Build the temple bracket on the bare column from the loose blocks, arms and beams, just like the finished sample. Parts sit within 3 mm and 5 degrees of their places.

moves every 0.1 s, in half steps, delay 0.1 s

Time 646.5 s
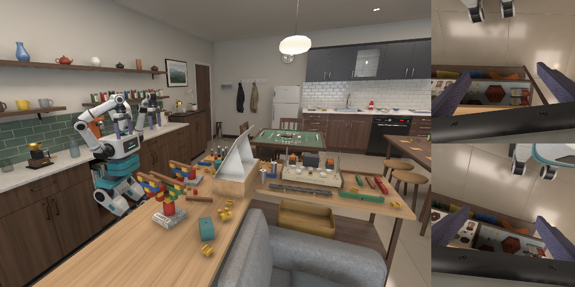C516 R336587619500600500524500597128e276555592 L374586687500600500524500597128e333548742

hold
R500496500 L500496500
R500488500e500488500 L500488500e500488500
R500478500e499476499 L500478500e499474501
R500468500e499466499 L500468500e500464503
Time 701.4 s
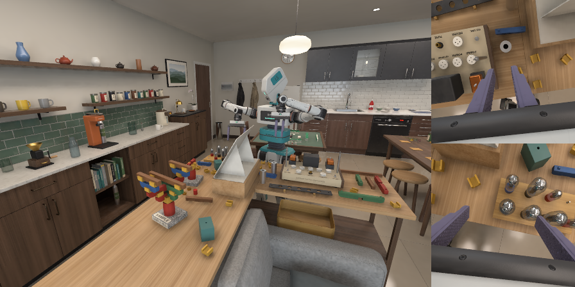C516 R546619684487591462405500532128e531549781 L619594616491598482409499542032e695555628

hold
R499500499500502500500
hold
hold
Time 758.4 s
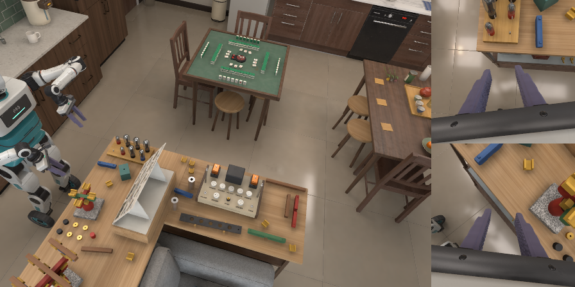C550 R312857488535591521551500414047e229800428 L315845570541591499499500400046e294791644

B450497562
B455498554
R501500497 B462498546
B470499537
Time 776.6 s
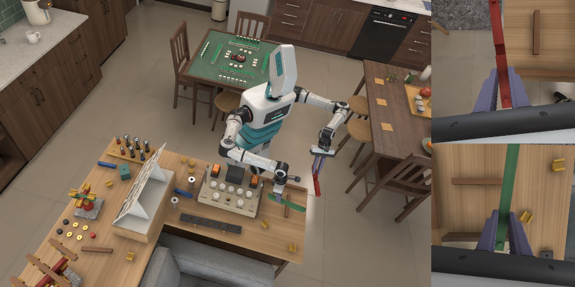C550 R621857451519598491460499408019e539797487 L682852495497591458400500509019e725802583

R560434585502510499500 L553426573503488501500e528464568
R559436583502510499500 L545436561500490500500
R558436581502508499500 L536448551500494500500
R549446571500506500500 L527464537503496501500
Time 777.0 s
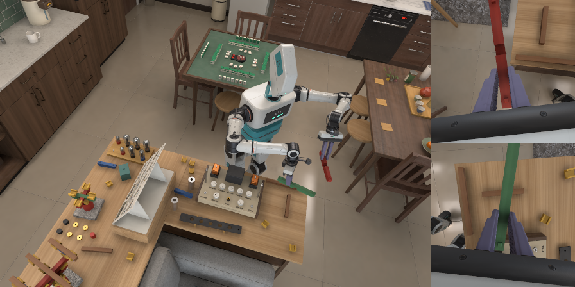C550 R636841473518598490452500412019e550786488 L694835512500591458400500500019e732795601

R539456556500506500500 L518476524
R528470539 L509486511
R519480526
R510488512502500499500
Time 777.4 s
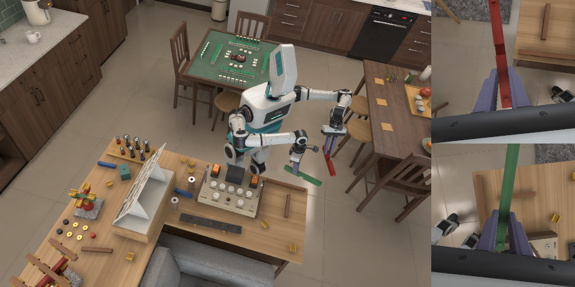C550 R643833482518598489450499414019e557781490 L697832515500591459400500499019e733794604

hold
hold
hold
B497500502
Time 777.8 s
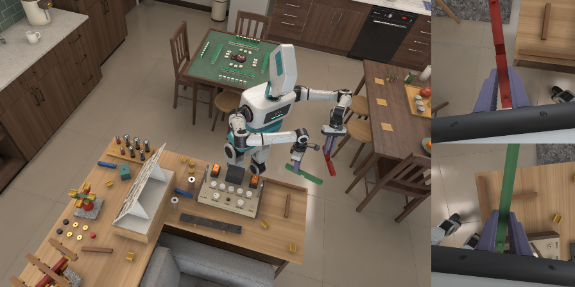C550 R643833483518598490450500414019e557780490 L696832515500591459400500499019e733794604

B488500509
B476500518
L497496507497500499500 B464499526
R499492506 L497490507 B454498533
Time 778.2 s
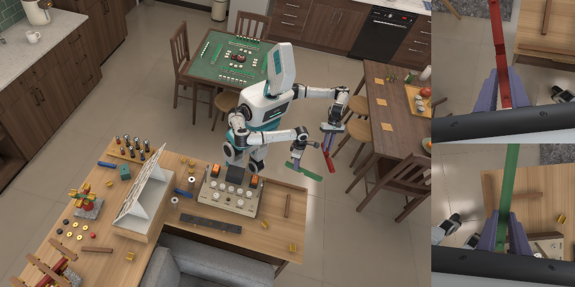C550 R644833492518598491454500411019e558780496 L696832528502591459400500494019e727794619

L499492503 B446498539
R499496503 B441498543
L499500503500498500500 B438498545
B438497546
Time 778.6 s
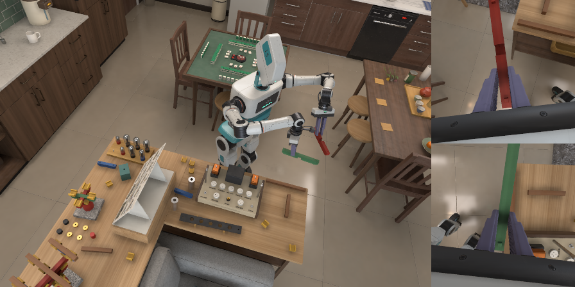C550 R643832516519598493464500407019e557780507 L691832557507591459401500483019e715794646

R499500498499500498500 B441497544
R499500498 B446498540
B453499534
B462499528
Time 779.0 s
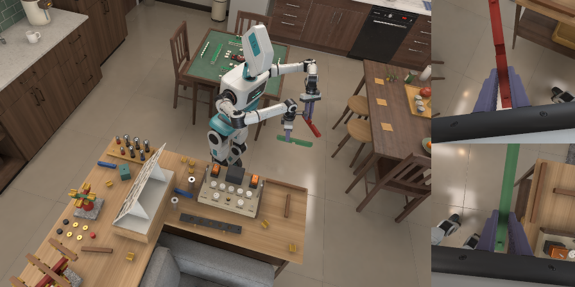C550 R639832543520598495477500403019e555780524 L680831590512591461405500469019e692794682

B473499520
R501502494 B486500511
R501508494 L501506494 B496500503
B498500502
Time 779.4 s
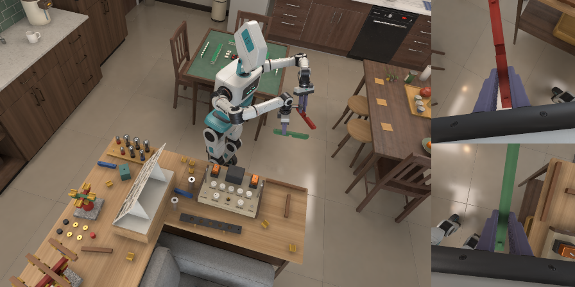C550 R636832554521598496482500402019e553780531 L675832602514591461407500464019e679794698

L501504497 B494500504
B489500507
B485500510
B482500513
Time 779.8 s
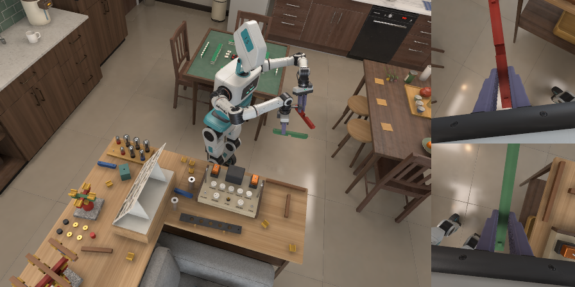C550 R635833558521598497484500401019e552780533 L673832607515591462407500463019e675794703

B479500515
B475499518
B471499520
R498492501 L499494503 B468499522
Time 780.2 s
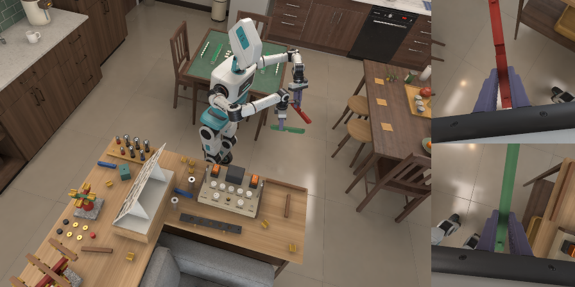C550 R631833568521598498489500401019e550780540 L667832619517591463409500458019e663794716

B465500525
R501498502 B462499527
B459499529
B456499531
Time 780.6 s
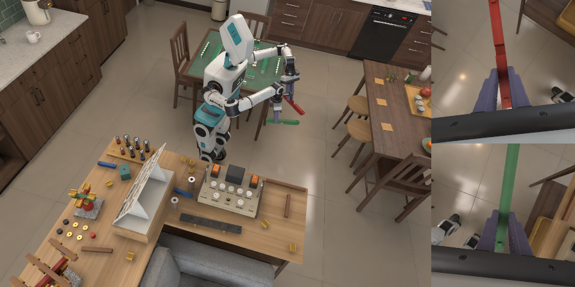C550 R625832585521598499498500400019e546780549 L656832639520591464413500450019e644794734

B453499533
B451498535
B448498537
B445498539
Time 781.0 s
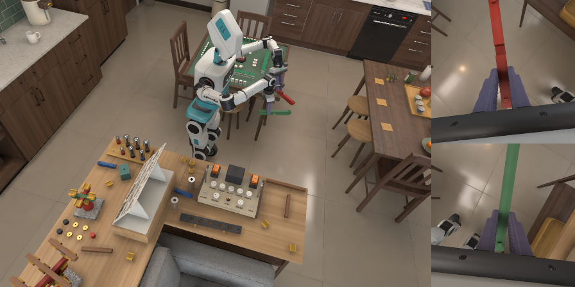C550 R614832605521598502509500400019e539780561 L638832662524591467419499441019e617794756

L498498501 B443498541
B441498542
B438497544
B436497545
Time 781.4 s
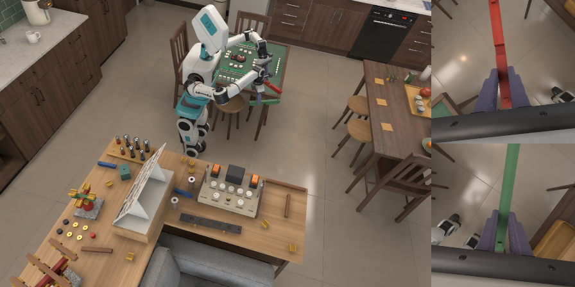C550 R597832627520598504522500402019e529780574 L615832688528591470428499431019e580794778

B435497546
B433497547
B432497549
B430497550
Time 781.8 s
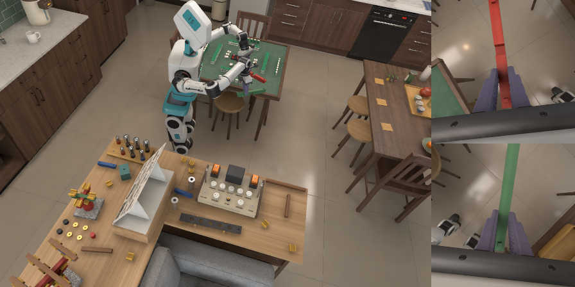C550 R576832650519598507536500407019e516780587 L584832712532591474439499421019e537794796

B429497550
B428497551
B428496552
B427496552
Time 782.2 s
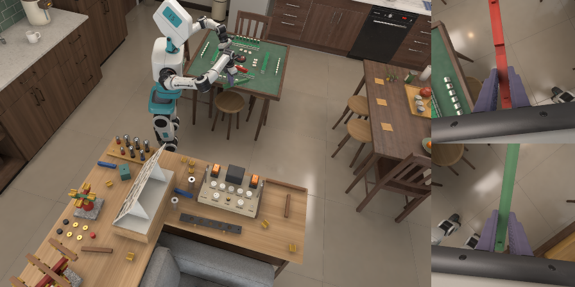C550 R549832671518598510550500414019e500780599 L547832733536591480452499412019e487794809

B426497552
B426497552
R498498501 B426496552
B426496553
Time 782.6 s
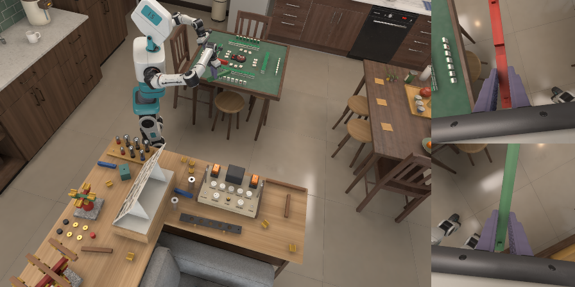C550 R518832687516598513564500423019e482780609 L506832748539591486467499406019e435794813

B427496553
B427497552
B428497551
B429497550
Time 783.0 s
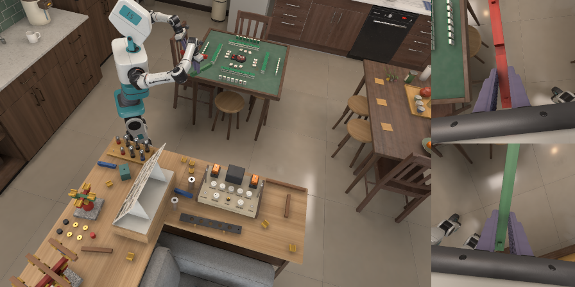C550 R486832698514598516576500434019e462780615 L464832757540591492483499401019e383794809

B430497550
R502500499 B431497549
B432497548
B433497547
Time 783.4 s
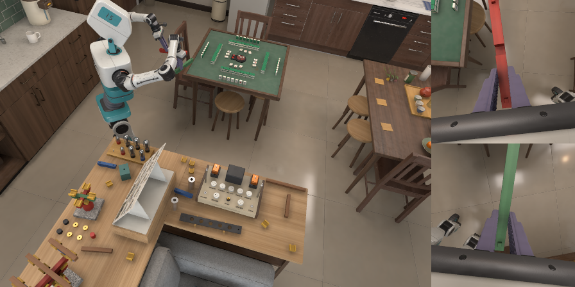C550 R454832704511598518585500447019e443780618 L423832758541591499498499400019e335794797

B435497546
B437497545
B439498543
B442498542
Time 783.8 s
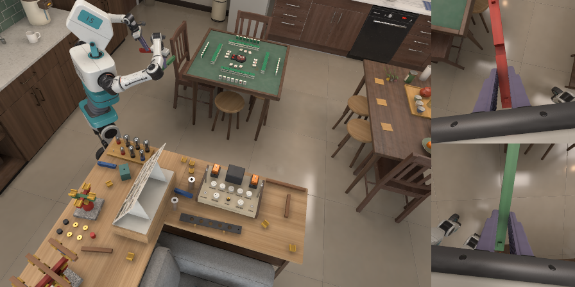C550 R424832704509598519591500459019e426780618 L386832754541591505512500401019e293794780

B444498540
B446498538
B448498536
B451498535
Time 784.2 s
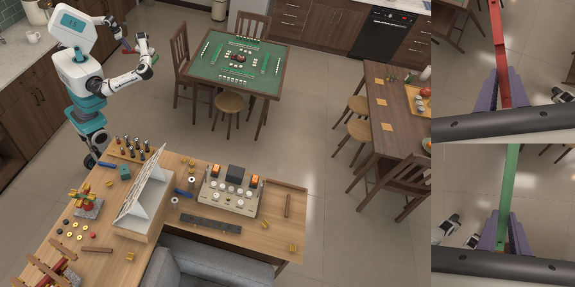C550 R398832701506598520596500471019e411780616 L355832746540591510524500403019e260794761

B455499533
B458499530
B460499528
R502500499 L502500499 B463499526
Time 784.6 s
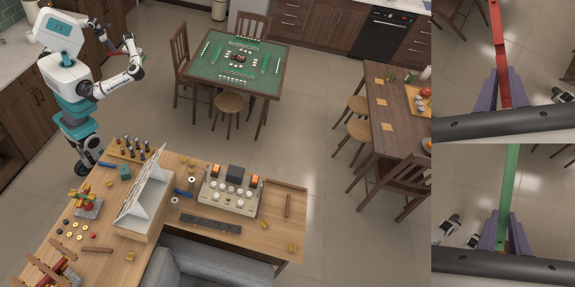C550 R381832698505598520598500479019e402780614 L333832738539591513532500405019e240794747

B466499524
B470500521
B473500519
L501500502 B477500517
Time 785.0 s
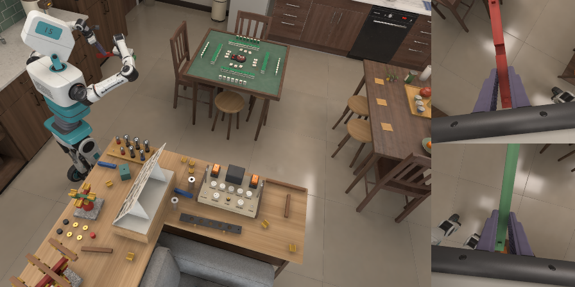C550 R365832693503598521599500487019e391780610 L314832729538591516540500408019e218794729

R502504499 L503504501 B480499514
B484500511
B487500509
B491500507
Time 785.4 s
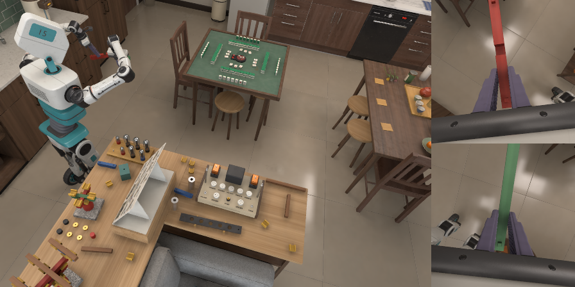C550 R358833690502598521600500490019e387780608 L306832725537591517543500410019e210794721

B495500504
L500500500 B498500500
B495500494
B487500485
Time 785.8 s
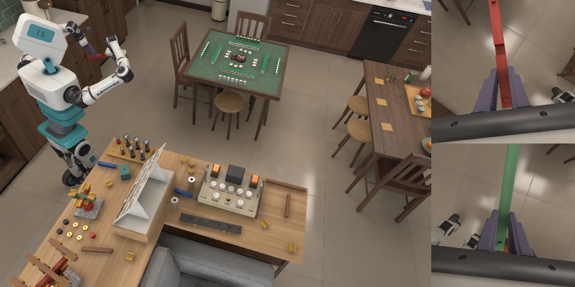C550 R357833688502598521600500490019e386780607 L305832723537591517543499410019e209794719

B478500474
R498492494 L501490494 B469501464
L502492496502502499500 B462502456
B455502448
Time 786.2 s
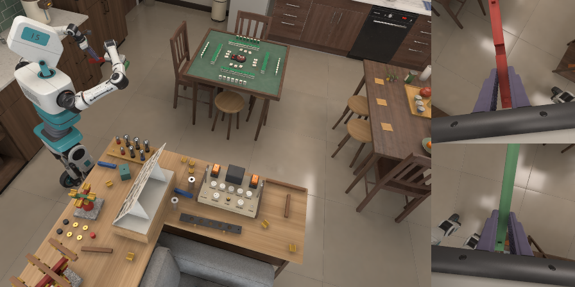C550 R358832667504598521598500480019e378780583 L311832707539591513533500406019e214793714

R499498498500502500500 B450503440
R499498496 B445503434
B441504429
L499498498 B438504426
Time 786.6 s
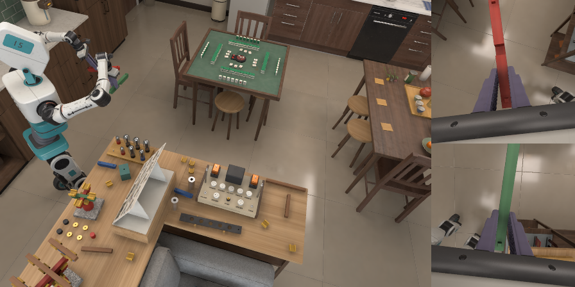C550 R355832627508598519592500460019e357780541 L316832677541591505513500401019e223794702

L499498498 B436505423
B435505422
B435505423
B437504425
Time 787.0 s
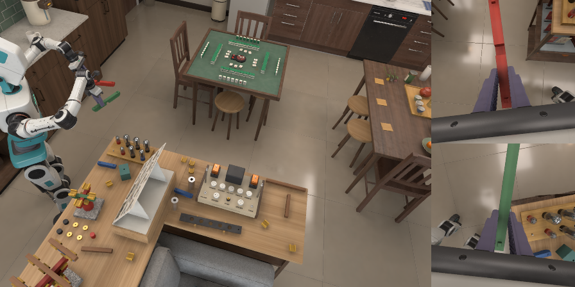C550 R339832582513598517579500439019e322780498 L314832639541591495489500401019e230793686

B440504428
B444504432
B449503438
B454502445
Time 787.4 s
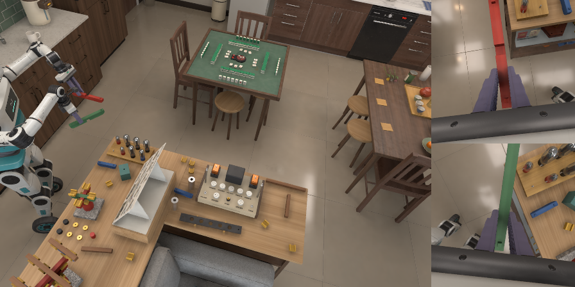C550 R317832546516598514564500424019e282780468 L305831607539591487468500405019e233793671

B460502453
B468501462
R502500503 L501502504 B476500471
Re498492504 B484500481
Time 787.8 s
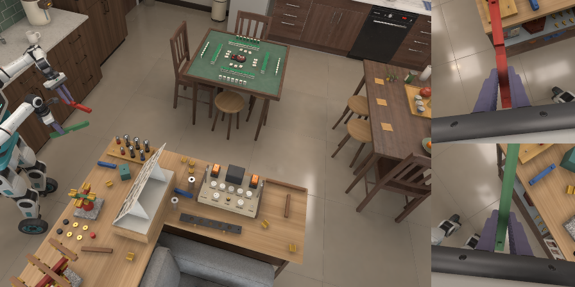C550 R301832528518598512555500416019e257780454 L296831590537591482456500410019e233794663

B493500491
R502506503 L501504504 B502500494
L502506503 B511500487
R503504501 B520500475
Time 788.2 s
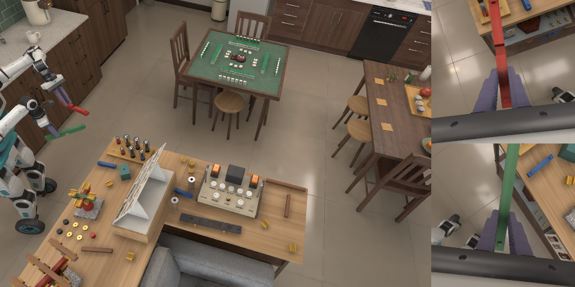C550 R301833525518598511552500414019e254780452 L297832587537591480453500411019e236794661

R502496496 L504496495501500502500 B529499463
B537498452
B544498443
B550497436
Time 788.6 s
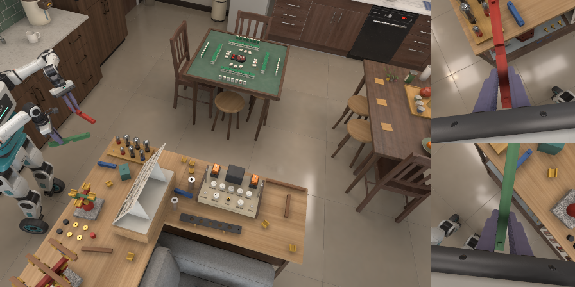C550 R312832507519598508539500408019e255779442 L318831569533591476441500419019e268794651

L502500499 B554496431
R501500497 B557496428
B558496426
B558496425
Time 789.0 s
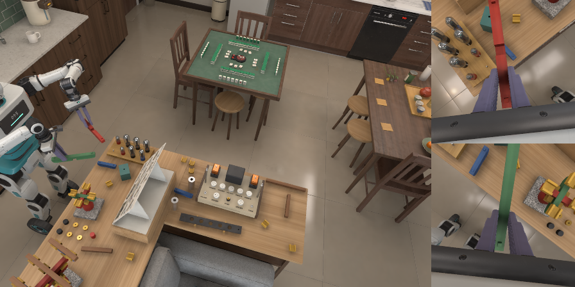C550 R326832476521598504518500402019e255779426 L345832536527591469425500434019e315793626

B556496427
B553497432
B549497438
B543497445
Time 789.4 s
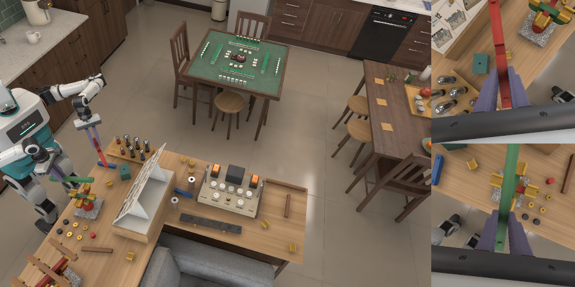C550 R331832445521598499496500400019e252779411 L363832499519591464412500452019e353793594

B535498455
B527499465
R498498504 L498498504 B518500476
R499498506 L499498506 B509500488
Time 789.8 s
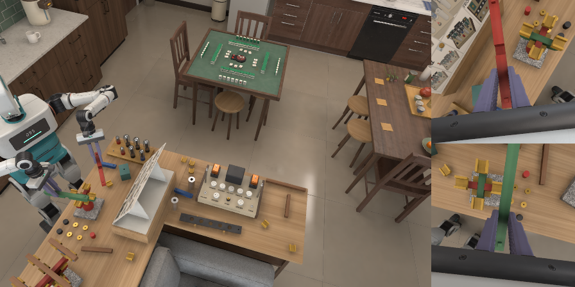C550 R331832428521598497485500401019e248780403 L369832478515591462408500462019e370793574

R501502504 L499504506
hold
hold
R500500500500498500500
